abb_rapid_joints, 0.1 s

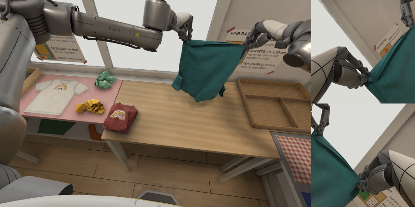R joints 45 67 -34 115 50 -50 37, 722 -284 1302, 39 16 -91, 84 35 42, 0, tips 18 45 135, 27 54 136, 6 53 136, -11 51 132. L joints 92 47 -91 103 30 -39 83, 750 -32 1302, 36 -22 -91, -77 47 -42, 0, tips 19 -53 133, 29 -61 138, 3 -48 132, -11 -49 131. Torso joints 913. Base. Head 9 52. Camera 132 9 1605, 61 9 -79, 15 -99 0
T_ROB_R: MoveAbsJ [45.1,67.5,-33.9,115.0,50.1,-49.7,36.6], vmax, fine, tool0;
T_ROB_R: g_MoveTo 0.0;
T_ROB_R: Set_thumb [17.6,44.9,134.6];
T_ROB_R: Set_index [26.6,54.3,135.8];
T_ROB_R: Set_middle [5.5,53.2,136.0];
T_ROB_R: Set_ring [-11.4,51.2,131.7];
T_ROB_L: MoveAbsJ [91.5,46.5,-90.7,102.9,29.8,-39.4,82.8], vmax, fine, tool0;
T_ROB_L: g_MoveTo 0.0;
T_ROB_L: Set_thumb [19.1,-53.2,132.6];
T_ROB_L: Set_index [29.0,-61.0,137.6];
T_ROB_L: Set_middle [3.5,-48.1,132.4];
T_ROB_L: Set_ring [-11.4,-49.3,130.6];
Set_torso [913.3];
Set_base [0.0,0.0,0.0];
Set_head [8.6,51.6];

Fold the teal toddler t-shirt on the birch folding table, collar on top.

T_ROB_R: MoveAbsJ [47.1,64.8,-35.1,113.5,48.6,-51.0,37.0], vmax, fine, tool0;
T_ROB_R: Set_thumb [23.9,89.2,108.4];
T_ROB_R: Set_index [17.3,27.9,122.3];
T_ROB_R: Set_middle [5.2,38.0,127.0];
T_ROB_L: MoveAbsJ [91.1,47.6,-90.8,101.3,30.6,-37.1,81.1], vmax, fine, tool0;
T_ROB_L: Set_thumb [23.6,-89.6,109.3];
T_ROB_L: Set_index [17.8,-28.0,122.0];
T_ROB_L: Set_middle [5.7,-41.2,127.6];
T_ROB_L: Set_ring [-11.3,-51.7,131.7];
Set_base [-8.6,-11.3,0.0];
